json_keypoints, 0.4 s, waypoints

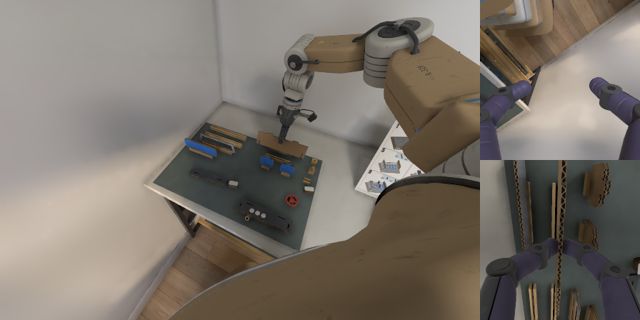R 431 -444 133, -3 6 -100, -55 84 7, 0, tips 0 -9 146, 0 7 146. L 179 297 503, 0 1 -100, 4 100 1, 60, tips 0 39 146, 0 -38 146. Base. Head -31 52. Camera 80 -40 651, 53 -32 -78, -52 -85 0
{"right": {"points": [434.7, -451.6, 252.5, 436.1, -452.7, 132.1, 425.2, -436.0, 133.5], "thumb": [0.0, -8.5, 146.1], "index": [0.0, 7.5, 146.5]}, "left": {"points": [179.1, 295.7, 623.4, 181.1, 336.4, 503.7, 177.7, 256.8, 503.1], "thumb": [0.0, 38.6, 145.8], "index": [0.0, -37.8, 146.4]}, "base": [0.0, 0.0, 0.000], "head": [-0.549, 0.900]}

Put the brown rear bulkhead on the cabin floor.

{"right": {"points": [435.8, -453.1, 304.4, 436.1, -452.7, 184.0, 425.2, -436.0, 185.7], "thumb": [0.0, -2.5, 143.1], "index": [0.0, -2.8, 141.8]}, "left": {"points": [179.8, 297.2, 623.9, 181.8, 336.9, 503.8, 177.5, 257.4, 503.9], "thumb": [0.0, 38.8, 145.9], "index": [0.0, -38.1, 146.4]}}
